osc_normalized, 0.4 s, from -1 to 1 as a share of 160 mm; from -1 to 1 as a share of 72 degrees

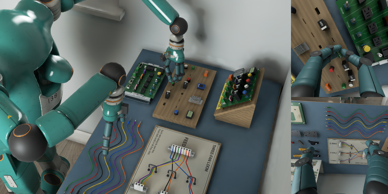R 401 -179 261, 0 0 -100, 0 100 0, 126, tips 0 -75 146, 12 74 147, -12 74 147. L 493 373 53, 1 -20 -98, -80 59 -13, 1, tips 0 11 145, 12 -3 144, -12 -12 147. Base. Camera 691 -1154 1357, -14 72 -68, 97 24 5

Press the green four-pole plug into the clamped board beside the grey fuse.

[0.000, 0.000, 0.000, 0.000, 0.000, 0.000, -1.00, 0.000, 0.000, 0.000, 0.000, 0.000, 0.000, 0.000, 0.000, 0.000, -0.422, -0.105, 0.149, 0.000, 0.000, 0.000, 1.00, 0.000, 0.000, 0.000, 0.000, 0.007, 0.002, 0.000, 0.000, 0.000, 0.000, 0.000, 0.000]
